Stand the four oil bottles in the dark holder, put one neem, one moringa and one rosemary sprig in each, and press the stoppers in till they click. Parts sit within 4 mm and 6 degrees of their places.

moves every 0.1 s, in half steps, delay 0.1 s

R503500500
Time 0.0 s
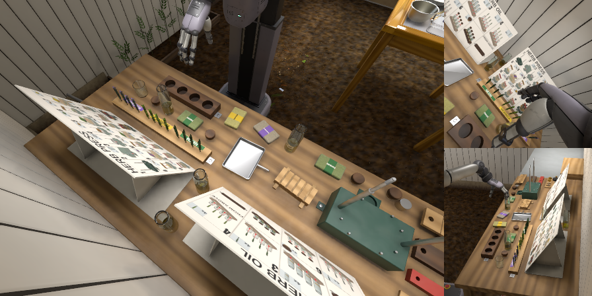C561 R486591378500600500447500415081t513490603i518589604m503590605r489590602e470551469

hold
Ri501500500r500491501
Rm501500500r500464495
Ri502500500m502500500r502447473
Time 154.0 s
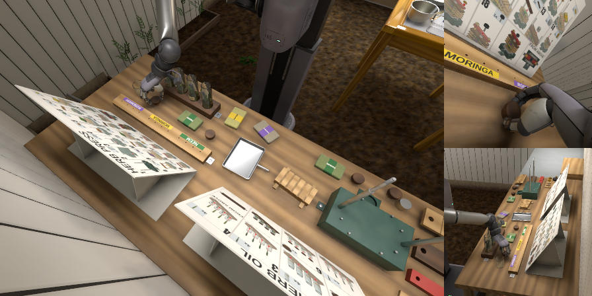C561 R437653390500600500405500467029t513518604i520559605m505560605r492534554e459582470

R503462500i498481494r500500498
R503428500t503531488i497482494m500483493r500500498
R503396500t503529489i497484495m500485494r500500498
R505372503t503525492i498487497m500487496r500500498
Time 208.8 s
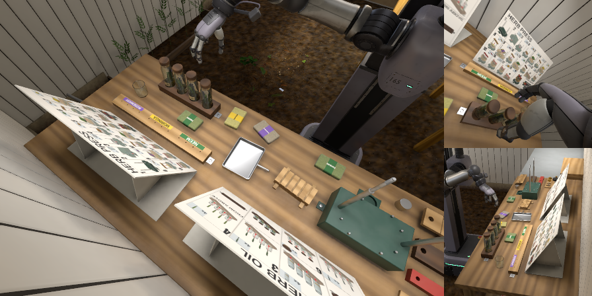C561 R492602388500600500413500451061t513502605i520576606m506576605r491534555e562590445

hold
hold
hold
hold
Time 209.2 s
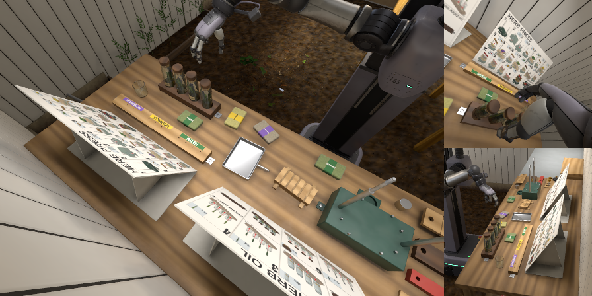C561 R492602388500600500413500451061t513502605i520576606m506576605r491534555e562590445

hold
hold
hold
hold
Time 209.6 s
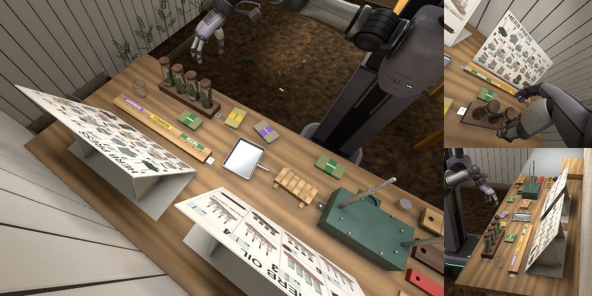C561 R492602388500600500413500451061t513502605i520576606m506576605r491534555e562590445

done
